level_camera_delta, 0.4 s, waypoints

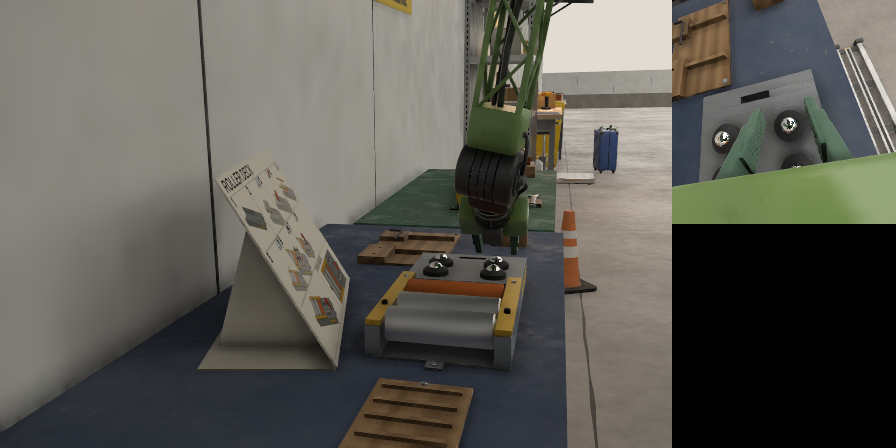R 285 307 1204, 22 68 70, 95 0 -30, 51. Base. Camera 384, -1 21 98, 100 3 0

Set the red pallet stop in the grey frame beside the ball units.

R513469585501501500514 B500500500
